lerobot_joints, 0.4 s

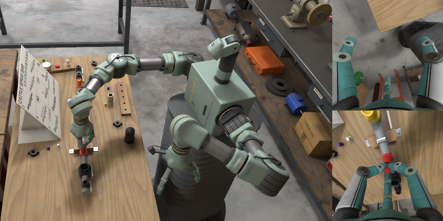R joints 95 11 -97 61 -117 106 74, 611 -66 1003, 0 0 -100, -54 84 0, 5, tips 0 -10 146, 9 5 146, -9 6 146. L joints 143 59 -115 111 -103 125 -85, 381 328 1214, 0 0 -100, 0 -100 0, 142, tips 0 82 147, 71 -41 147, -71 -41 147. Torso joints 398. Base. Camera 768 855 2154, -36 -61 -70, -91 39 13
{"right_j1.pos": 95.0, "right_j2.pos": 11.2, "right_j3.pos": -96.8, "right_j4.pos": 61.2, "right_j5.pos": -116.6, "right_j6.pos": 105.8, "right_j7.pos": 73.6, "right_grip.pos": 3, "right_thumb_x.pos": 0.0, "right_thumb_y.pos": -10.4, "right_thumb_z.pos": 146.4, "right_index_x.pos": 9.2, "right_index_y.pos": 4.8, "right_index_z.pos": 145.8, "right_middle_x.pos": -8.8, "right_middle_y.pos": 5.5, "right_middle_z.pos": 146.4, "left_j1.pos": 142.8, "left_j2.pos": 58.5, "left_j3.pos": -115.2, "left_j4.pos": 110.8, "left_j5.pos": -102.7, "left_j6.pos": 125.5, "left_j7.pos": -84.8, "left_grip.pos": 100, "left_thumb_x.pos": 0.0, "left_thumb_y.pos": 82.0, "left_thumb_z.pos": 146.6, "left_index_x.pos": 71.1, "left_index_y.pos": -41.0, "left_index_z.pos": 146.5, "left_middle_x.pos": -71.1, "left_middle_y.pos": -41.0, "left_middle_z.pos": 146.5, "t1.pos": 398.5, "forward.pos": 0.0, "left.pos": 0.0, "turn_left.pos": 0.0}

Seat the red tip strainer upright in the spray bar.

{"right_j1.pos": 94.1, "right_j2.pos": 11.1, "right_j3.pos": -96.8, "right_j4.pos": 61.1, "right_j5.pos": -116.9, "right_j6.pos": 104.9, "right_j7.pos": 74.1, "right_grip.pos": 0, "right_thumb_x.pos": 0.0, "right_thumb_y.pos": -4.4, "right_thumb_z.pos": 142.4, "right_index_x.pos": 4.2, "right_index_y.pos": 2.9, "right_index_z.pos": 142.8, "right_middle_x.pos": -3.8, "right_middle_y.pos": -1.5, "right_middle_z.pos": 142.4, "left_j1.pos": 142.8, "left_j2.pos": 58.5, "left_j3.pos": -115.2, "left_j4.pos": 110.8, "left_j5.pos": -102.7, "left_j6.pos": 125.5, "left_j7.pos": -84.8, "left_grip.pos": 100, "left_thumb_x.pos": 0.0, "left_thumb_y.pos": 82.0, "left_thumb_z.pos": 146.6, "left_index_x.pos": 71.1, "left_index_y.pos": -41.0, "left_index_z.pos": 146.5, "left_middle_x.pos": -71.1, "left_middle_y.pos": -41.0, "left_middle_z.pos": 146.5, "t1.pos": 398.5, "forward.pos": 0.2, "left.pos": 0.2, "turn_left.pos": 0.0}
